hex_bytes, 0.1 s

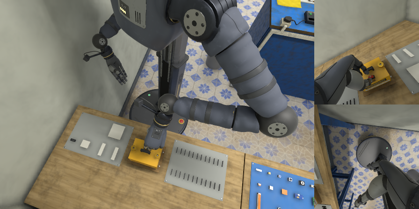R -200 776 526, 61 37 -70, -21 93 31, 96, tips 15 -12 123, 21 106 124, 4 106 125, -13 107 122, -28 104 102. L -46 711 168, -20 98 6, 26 0 97, 3, tips 15 -33 124, 15 -61 125, 7 -43 73, -10 -39 65, -22 -39 57. Base. Camera 847, -1 90 44, 100 1 0

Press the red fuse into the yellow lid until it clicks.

800800800800800800000800800800800800800800800800800800800800800800800800800800800800F6C8008008008008008008008008008008008007F580180F800800800
